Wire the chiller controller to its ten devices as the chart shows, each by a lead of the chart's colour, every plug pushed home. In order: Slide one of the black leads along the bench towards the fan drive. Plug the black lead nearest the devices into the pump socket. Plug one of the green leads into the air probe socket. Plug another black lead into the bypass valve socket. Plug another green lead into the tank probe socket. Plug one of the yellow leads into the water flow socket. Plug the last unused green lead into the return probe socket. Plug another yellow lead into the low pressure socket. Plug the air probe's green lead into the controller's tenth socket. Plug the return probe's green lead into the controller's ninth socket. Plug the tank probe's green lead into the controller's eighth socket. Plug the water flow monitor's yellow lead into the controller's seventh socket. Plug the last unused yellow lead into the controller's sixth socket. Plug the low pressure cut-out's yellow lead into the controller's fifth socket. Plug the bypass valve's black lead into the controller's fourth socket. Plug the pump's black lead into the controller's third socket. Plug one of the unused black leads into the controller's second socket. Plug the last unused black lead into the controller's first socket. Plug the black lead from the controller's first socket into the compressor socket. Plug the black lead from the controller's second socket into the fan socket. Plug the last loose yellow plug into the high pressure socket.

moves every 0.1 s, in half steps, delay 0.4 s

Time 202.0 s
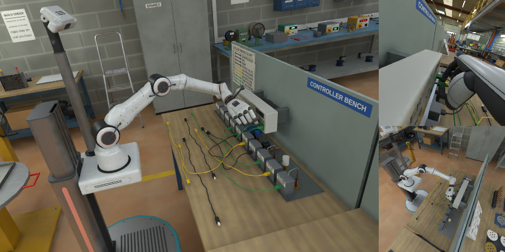C528 R578684565548584474512464407000t523552654i527581657m509564589r485562579l468560572e454609562

Rt504516492i503485491
Rt505518491i504483489
Rt504520490i503480488
Rt504520490
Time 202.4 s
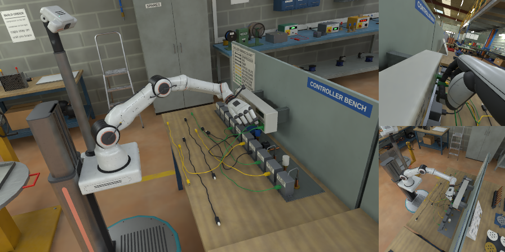C528 R578684565548583474510465407000t522552654i526581657m509564589r485562579l468560572e454611562

hold
R501498502500502500500
R504500502500506500500
R507500505500508500500
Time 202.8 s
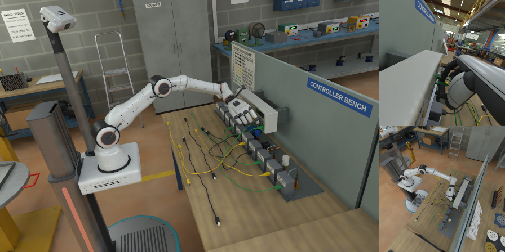C528 R578684565549583474510465407000t523553654i529581657m509564589r485562579l468560572e454611562

R510498505500510500500
R510500505501508502500
R512500505
R514500504500500500500
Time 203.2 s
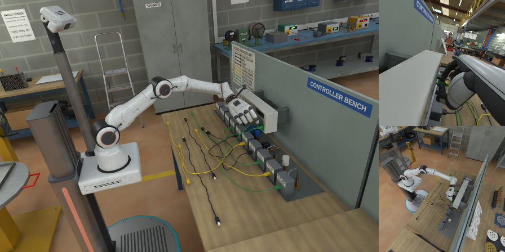C528 R579684565547583472506465407000t522553654i528582657m509564589r485562579l468560572e456615563

R515500502
R513500502
Rt509519491
Rt508519491
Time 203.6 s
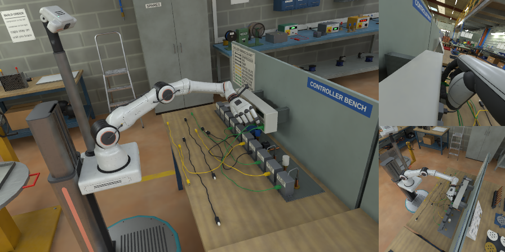C528 R580684566546584470503465406000t520554653i528582657m509564589r485562579l468560572e458621564

hold
hold
R506498500
R500498497t507518491
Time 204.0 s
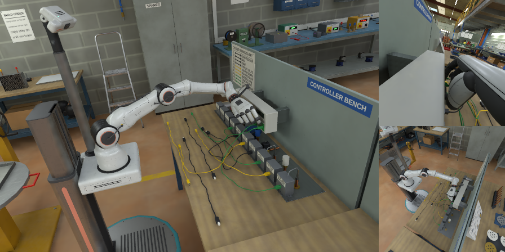C528 R581685566546584470503465406000t519554653i528582657m509564589r485562579l468560572e458623564

R499498496t503509496i500490495
Rt499500500i499500500l500500501
Rt500499500i500501500l500500501
Rt501498500i501502500l501500500
Rl501500500
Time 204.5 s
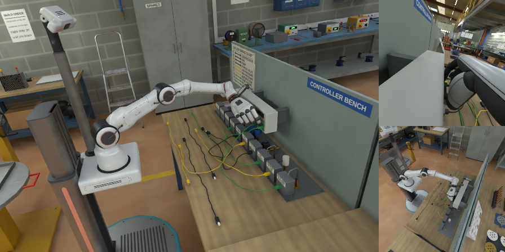C528 R581684566546583470503465406000t520554653i528582657m509564589r485562579l468560572e458622564

Ri500501500
R494492500
R489484502
R481474503
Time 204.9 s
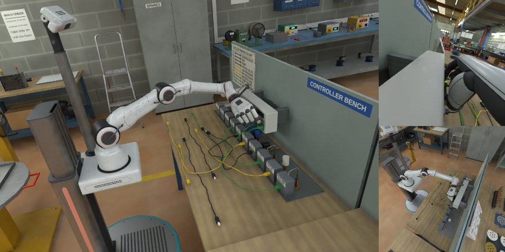C528 R581685566546584470503465406001t519551654i528584658m509564589r485562579l468560572e458622564

R473468502m500500501r500500501
R459468501500502503500t502499500i499500499m500499507r500499502l500500504
R441474496498502504500t503499501i498500499m500497510r501497509l501498505
R421476492497502505500t503493501i497505499m500498511r501496510l502497508
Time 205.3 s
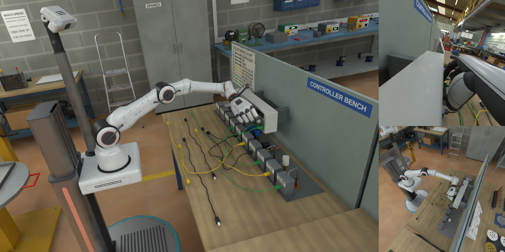C528 R580683567546584470503465406002t520551653i528585658m509564589r485562579l468560572e457618564

R406474489t502493501m500500509r500499506l501498505
R397472489m500501506r500501504
R392474488t501498500r500500503l500500502
R392476488m500500502r500498504l501500502
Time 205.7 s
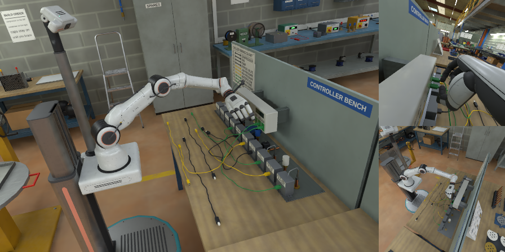C528 R572678567545584470503465407001t522551654i527584657m509562595r485560582l468559575e452609564

R394476489500504503500r500498503l501500502
R403476489501504502500l501500502
R416480489500502500500r500500501l500499502
R435486490
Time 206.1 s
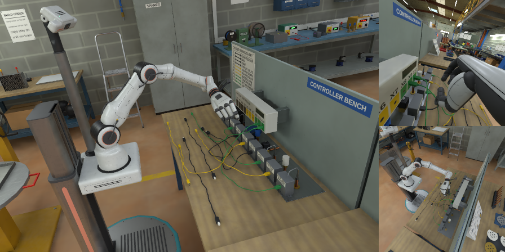C528 R547671565545584470504464407011t524544654i525590657m509562604r486558591l469557581e435586559

R459492493501502502500l501499501
R480496496
R492498497
hold
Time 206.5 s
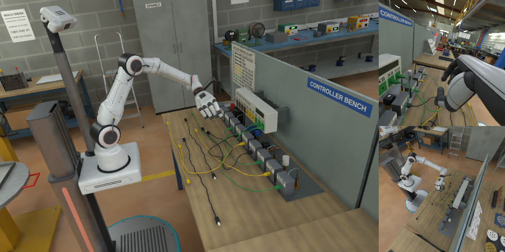C528 R528667564547583470503465407011t524544654i525590657m509561605r486557594l469556584e423576554

R499498498498500501500
hold
B501504500
B503514500
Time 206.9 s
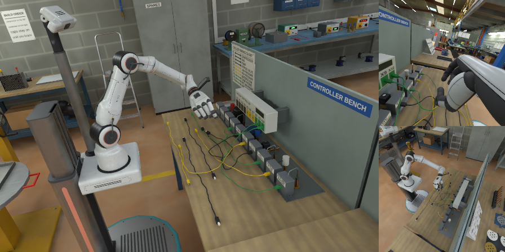C528 R524666563546584471503466406011t524544654i525590657m509561605r486557594l470556584e421575553

B506528500
B509541500
B511551500
B512557499
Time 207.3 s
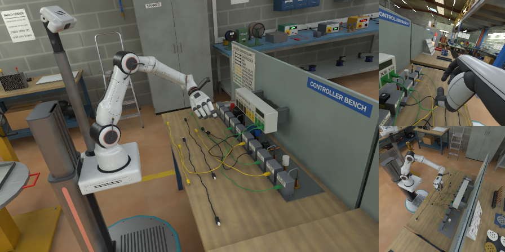C528 R524666564546584470503465406011t524544654i525590657m509561605r486557594l470556584e421575556

B513558499
B513557500
B511551500
B509542500
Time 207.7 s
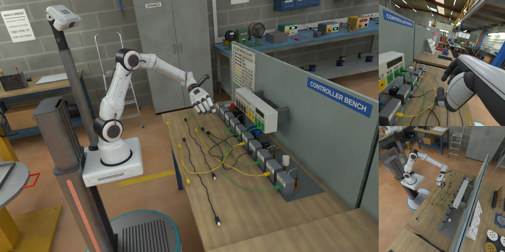C528 R524666584546584470503465406011t524544654i525590657m509561605r486557594l470556584e421575577

B506530500
B503517500
hold
hold
